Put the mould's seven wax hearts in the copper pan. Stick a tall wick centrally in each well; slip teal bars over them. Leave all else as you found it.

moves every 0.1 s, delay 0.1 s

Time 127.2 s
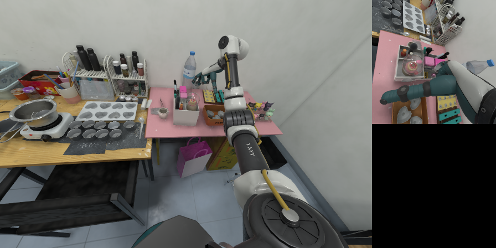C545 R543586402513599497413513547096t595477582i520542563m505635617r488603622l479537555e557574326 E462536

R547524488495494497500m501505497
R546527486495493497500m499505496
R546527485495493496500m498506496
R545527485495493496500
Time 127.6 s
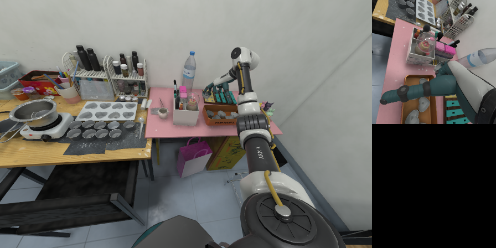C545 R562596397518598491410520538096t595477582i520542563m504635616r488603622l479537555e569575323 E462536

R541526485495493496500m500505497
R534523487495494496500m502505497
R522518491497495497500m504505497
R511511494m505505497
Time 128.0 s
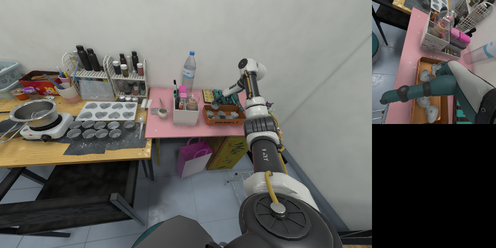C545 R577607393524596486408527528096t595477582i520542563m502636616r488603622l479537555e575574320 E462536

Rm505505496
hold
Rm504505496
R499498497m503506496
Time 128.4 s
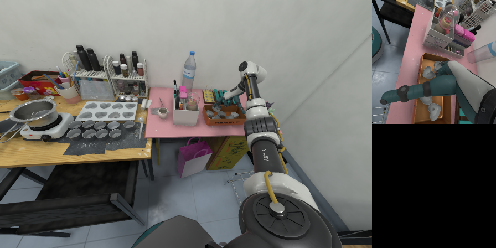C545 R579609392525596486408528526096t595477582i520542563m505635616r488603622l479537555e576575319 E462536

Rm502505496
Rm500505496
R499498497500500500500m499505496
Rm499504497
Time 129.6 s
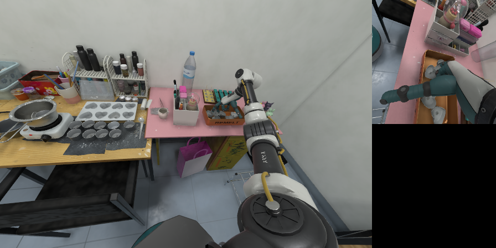C546 R579619392525596486408528526096t595477582i520542563m506633618r488602622l479537555e577578318 E462536

R500506497m499506496
Rm498506496
Rm498506496
Rm499506496
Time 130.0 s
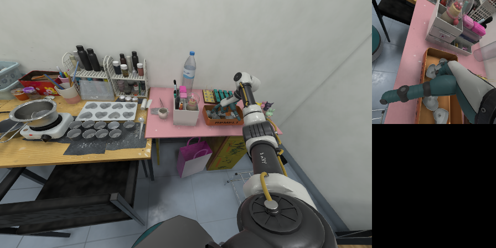C545 R579622392525596486407527526096t595477582i520542563m503635617r488603622l479537555e577579318 E462536

Rm501506496
Rm504506496
Rm505506496
R499499497
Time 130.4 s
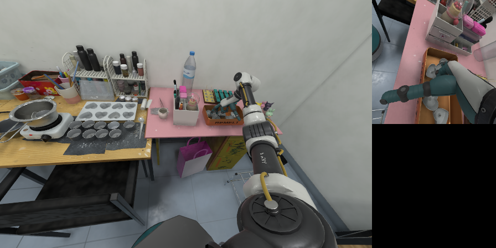C545 R579622392525596486408527526096t595477582i520542563m503636616r488603622l479537555e577579318 E462536

R499499496m505506496
Rm505505496
hold
R499498497r499495501
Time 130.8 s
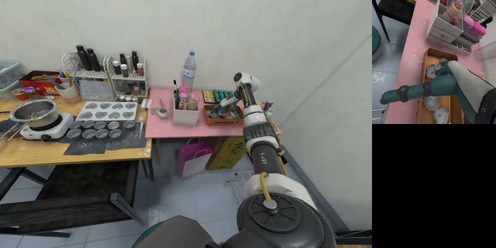C545 R579622392525596486408527526096t595477582i520542563m505636616r488604622l479537555e577579317 E462536

Rm502506496
Rm503505496r499506498
Rr499507498
Rm502504497r499507498
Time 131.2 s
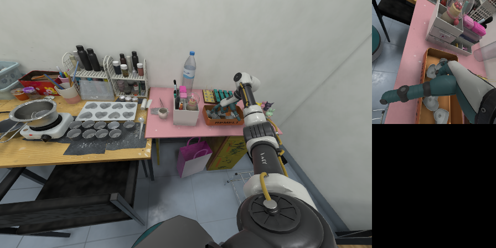C545 R579622392525596486408528526096t595477582i520542563m506637615r488608621l479537555e577579317 E462536

Rm500500501r498506498
Rm498497503r498506498
Rm497495504r500503499
Rm498497502
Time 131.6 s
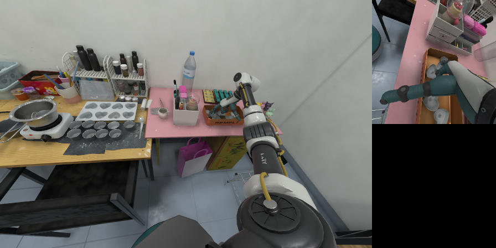C545 R579622392525596486408528526096t595477582i520542563m506637615r486616618l479537555e577579317 E462536

Rm499499500
Rm500501499r500499501
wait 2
R501498497
R503496497
R503490497
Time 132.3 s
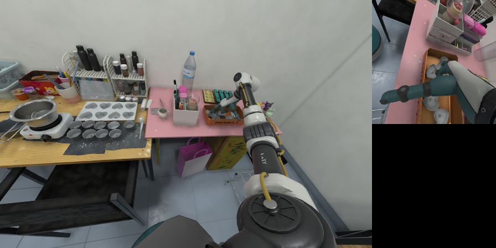C545 R579622392525596486408528526096t595477582i520542563m505636616r486615619l479537555e577579317 E462536

R500484497
R497478498
R493474500501501501500
R483467505502502502500
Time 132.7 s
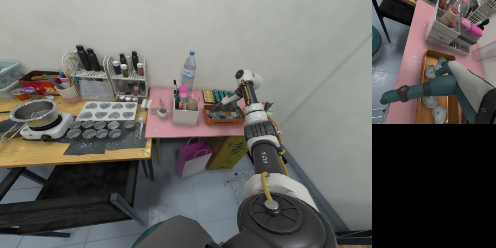C545 R579616392525596486408528526096t595477582i520542563m505636616r486615619l479537555e577577318 E462536

R473461509503503504500
R462459512504504505500
R457461512505504505500
R453465511505504505500
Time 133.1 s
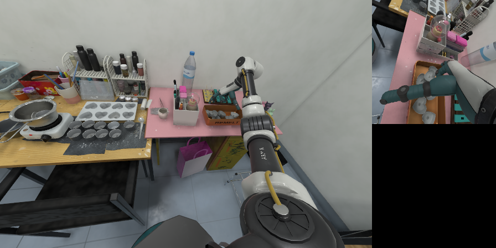C545 R569603396520597489407522531096t595477582i520542563m505636616r486615619l479537555e571574322 E462536

R451468509504504504500
R447473507503504504500
R445477506503503504500
R443482503503503503500
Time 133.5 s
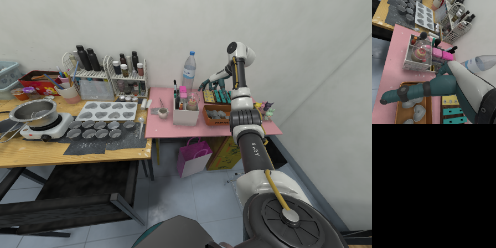C545 R549591401513599493408515537096t595477582i520542563m505636616r486615619l479537555e560572326 E462536

R442486499502503502500
R440491495
R441495493500502500500
R441499491
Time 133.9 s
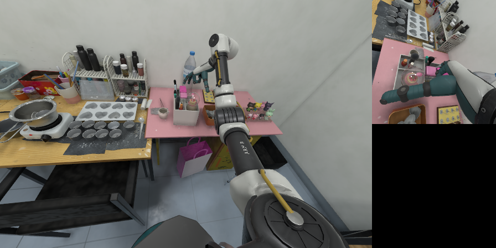C545 R526586402510599495409511541096t595477582i520542563m505636616r486615619l479537555e546574328 E462536

R441502489499501499500
R442505486
R443508484498500499500
R443510482498500498500
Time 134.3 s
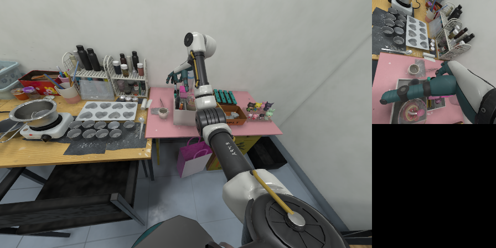C545 R503587398511599494410513542096t595477582i520542563m505636616r486615619l479537555e530577327 E462536

R443512482498500498500
R445513481498501498500
R447515479498500498500
R447516478497500497500
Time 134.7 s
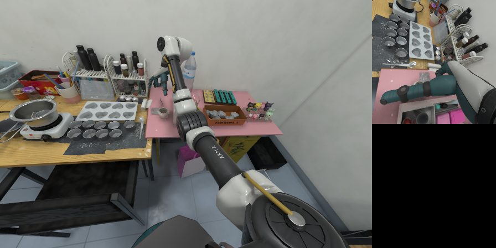C545 R480592391514599491411516542096t595477582i520542563m505636616r486615619l479537555e514580322 E462536

R447518476497500497500
R448519476498500497500
R450521475498500498500
R451523475498500498500
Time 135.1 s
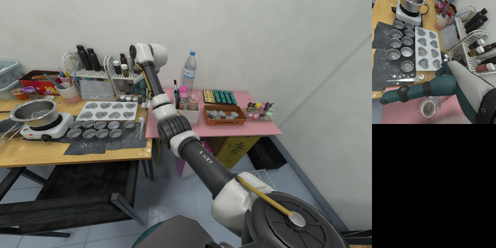C545 R459600383518598487412522541096t595477582i520542563m505636616r486615619l479537555e500581315 E462536

R452525475498500498500
R455528476498500497500
R458530477498501498500
R469530481499501499500
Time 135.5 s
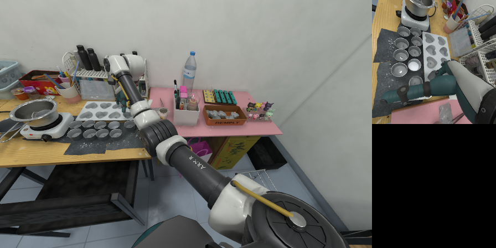C545 R440611373521596483412526541096t595477582i520542563m505636616r486615619l479537555e489580307 E462536

R482526488500500499500
R493515494
hold
R500498498
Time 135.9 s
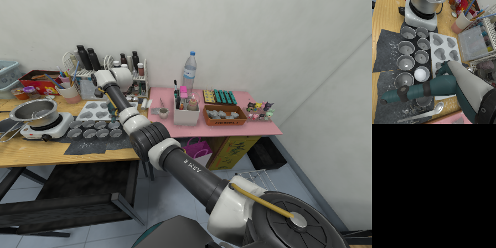C545 R431621368523596482413529541096t595477582i520542563m505636616r486615619l479537555e485579303 E462536

hold
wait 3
R501498500
hold
hold
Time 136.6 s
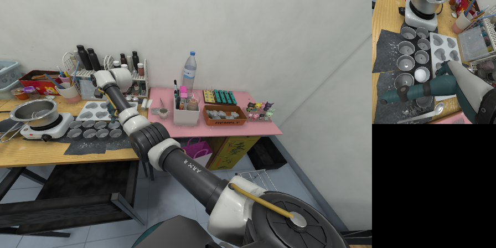C545 R430622368523596482413528541096t595477582i520542563m505636616r486615619l479537555e485579304 E462536

hold
R502505499500500501500
R503512500
R503516500
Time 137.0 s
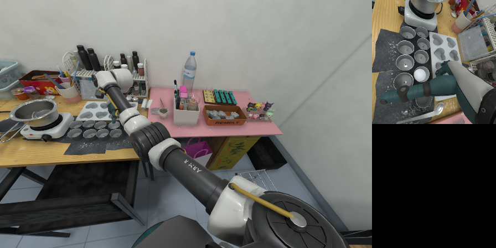C545 R431623369522596482413528541096t595477582i520542563m505636616r486615619l479537555e485579304 E462536

R501513499
R500511498
R500510498
R498507499
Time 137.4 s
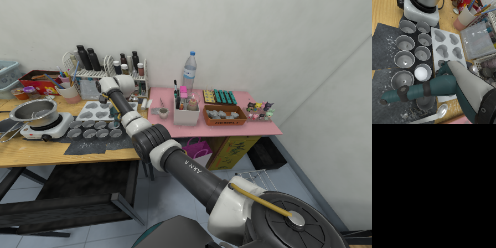C545 R431629369522596482413528541096t595477582i520542563m505636616r486615619l479537555e486581304 E462536

R497504500
hold
hold
hold
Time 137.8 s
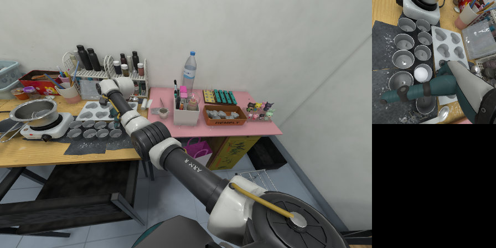C545 R430631370522596482413528541096t595477582i520542563m505636616r486615619l479537555e485579304 E462536

hold
Rr501493502
Rr500493502
Rr500493502
Rr500494502
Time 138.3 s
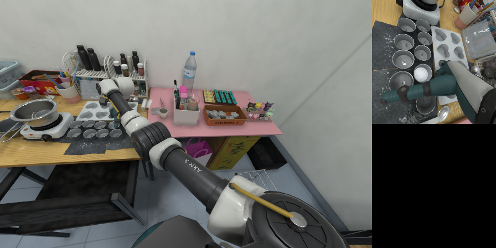C545 R430631370522596482413528541096t595477582i520542563m505636616r487610621l479537555e485579304 E462536

Rr500494502
Rm499501499r500493502
Rr500493502
Rm499502498
Rm500504498
Rm500504498
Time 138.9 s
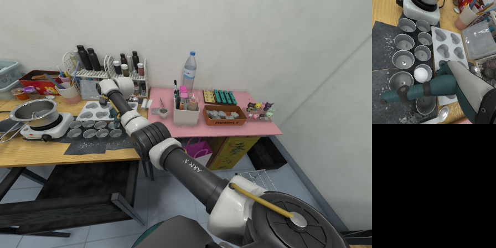C545 R430631370522596482413527540096t595477582i520542563m504635617r487604623l479537555e485579304 E462536

Rm501504498
Rm501505496
Rr500495501
R501495498m502504497
R500489498m502505496
R500482498
R500477498m501505496
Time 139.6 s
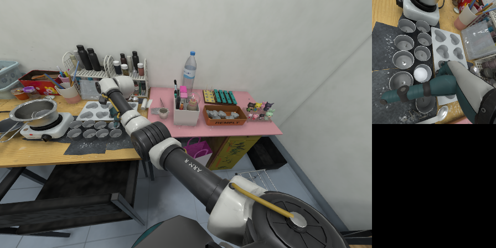C545 R430629370522596482413528541096t595477582i520542563m504636616r488604623l479537555e485579304 E462536

R500481498m501504497
Rm501503498
Rm501502499
Rm501501500
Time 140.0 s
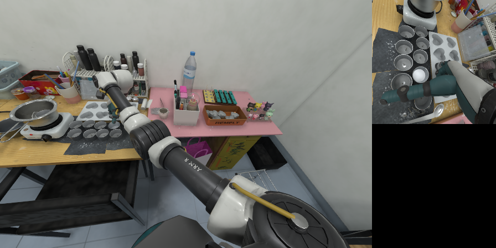C545 R430624370522596482413528541096t595477582i520542563m504636616r488603623l479537555e485578305 E462536

Rm501500501
R501497498
Rm501503498
Rm501505496
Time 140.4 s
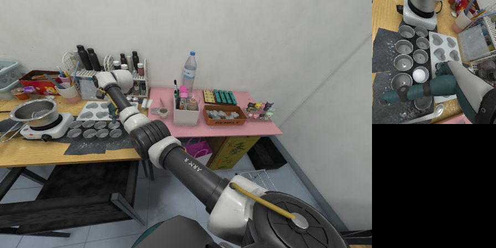C545 R430624370522596482413528541096t595477582i520542563m504634618r488602623l479537555e485578304 E462536

hold
Rm502506496
Rm502506496
R501496498
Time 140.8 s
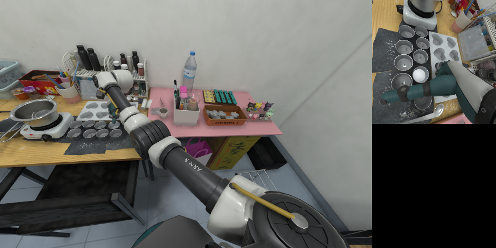C545 R430624370522596482413528541096t595477582i520542563m504635616r488603623l479537555e485578304 E462536

R504486499m502506496
R509474502501500501500
R519464507503500502500m503505496
R529459511503500503500
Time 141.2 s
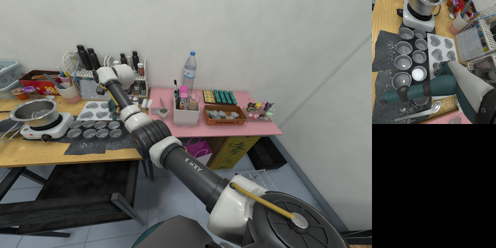C545 R432617371521596483413526541096t595477582i520542563m504636616r488604622l479537555e486578305 E462536

R538460514503500504500
R542462516503501504500
R545468516503501504500m502504498
R547470517503501504500m501503498
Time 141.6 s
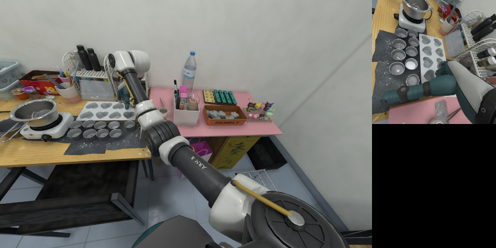C545 R447603377516598488412520543096t595477582i520542563m505636616r488604622l479537555e492582309 E462536

R549473517503500504500m501503499
R549476517503500504500m500503498
R550479516502501503500m500504497
R551481516501501503500
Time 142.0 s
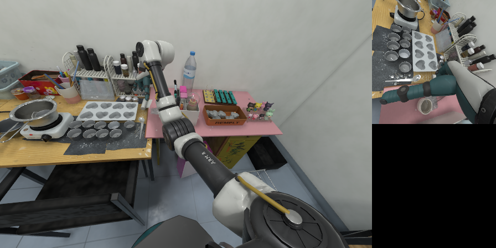C545 R467593385510599492411512544096t595477582i520542563m504636617r488603623l479537555e505584317 E462536

R553483516501501502500
R553485515501500502500m502504497
R554488514501500502500m503505497
R554490513501500502500
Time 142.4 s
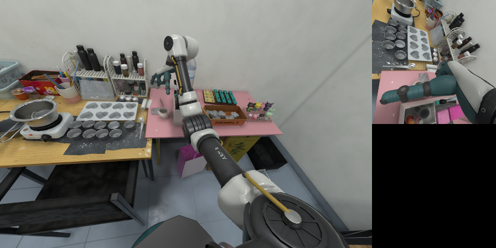C545 R488587391507600493411509545096t595477582i520542563m503636616r488603623l479537555e521583323 E462536

R554492512m503505496
R556494512m503505496
R556496510m503504497
R556497509499500501500
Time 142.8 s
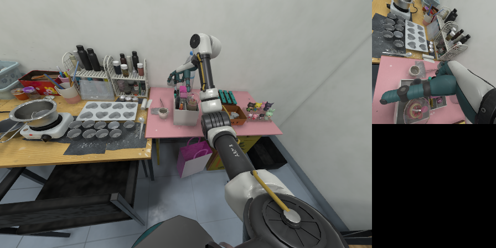C545 R510585397505600494411507545096t595477582i520542563m505636616r488604623l479537555e538579327 E462536

R555499507499500500500m502505497
R556501506
R556503504499500499500m501505496
R556505502498500498500m500505496
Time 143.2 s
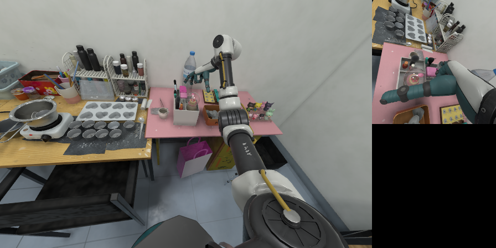C545 R533585400505600493411508544096t595477582i520542563m505636616r488604623l479537555e553575327 E462536

R555507499498500498500
R555509497498500497500
R554510494498500497500m501504497
R553512491498500496500m502503498
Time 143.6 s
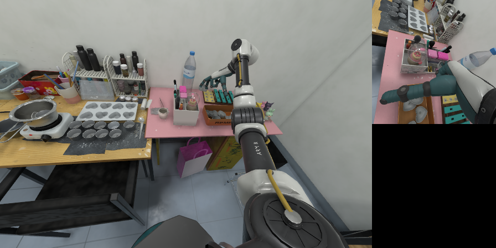C546 R555589401508599489411512544096t595477582i520542563m503637616r488604623l479537555e563570326 E462536

R552515488498500496500m503503498
R552517486498500495500m503502499
R551518484498500495500m503502499
R549520482498500494500m503502499
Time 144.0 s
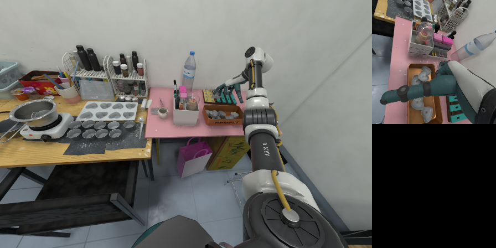C546 R577596397513598486412518543096t595477582i520542563m505635616r488603623l479537555e571568323 E462536

R546522481498499494500m502503498
R541524480498499495500m501504497
R530521483498500496500m500506496
R519517487499500497500m499506496
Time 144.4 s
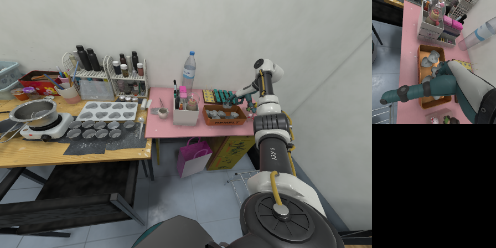C546 R595606390520596483413526542096t595477582i520542563m505635617r488603623l479537555e581568318 E462536

R508509492m498506496
hold
Rm501505496
Rm504504497
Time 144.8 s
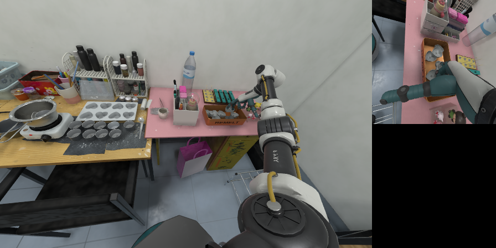C545 R599609389522596483413528542096t595477582i520542563m502637616r488603623l479537555e585569316 E462536

Rm505503497
hold
Rm504504497
Rm503503498
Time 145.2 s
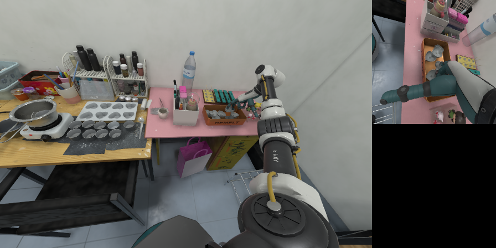C545 R599609389522596483413528542096t595477582i520542563m505636616r488603623l479537555e585569316 E462536

R499501496m502502499
R498510494m501501500
R498518493499501500500m500501500
R499524494m499502499
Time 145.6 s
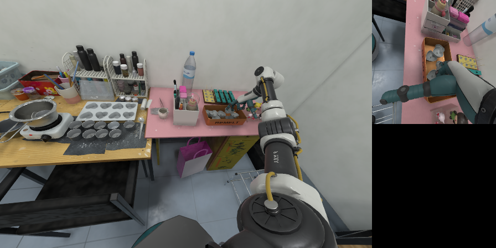C545 R599612388522596482413528542096t595477582i520542563m505634617r488603623l479537555e586570315 E462536

R498523496m498504498
R499518496m498505496
R499510496m499506496
R499503497m501506496
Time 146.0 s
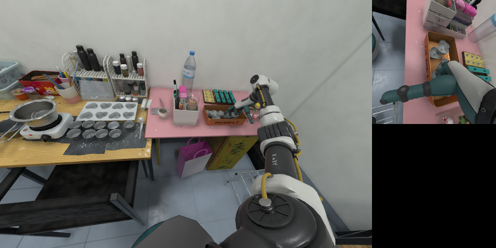C546 R599621388522596481414528542096t595477582i520542563m502635617r488602623l479537555e587573313 E462536

Rm504506496
Rm505505496
hold
Rm505505497
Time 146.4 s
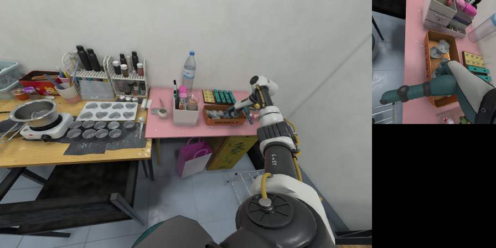C545 R599622388522596482414528542096t595477582i520542563m503636616r488604622l479537555e587574313 E462536

Rm505505497r500503499
Rr499507498
Rr498507498
Rm501502498r497506498
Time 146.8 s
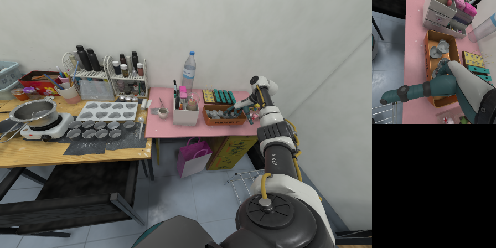C545 R599622388522596482414528542096t595477582i520542563m507639615r488610621l479537555e587574313 E462536

Rm497500499r497506498
Rm495499500
Rm496497502r500502499
Rm499498502r501500500
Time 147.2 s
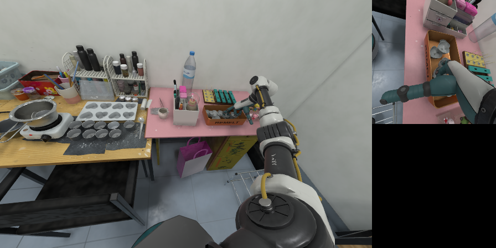C545 R598622388522596481414528542096t595477582i520542563m503639614r485616618l479537555e587574313 E462536

Rm501498502
Rr501499500
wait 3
R501498496
R502496495
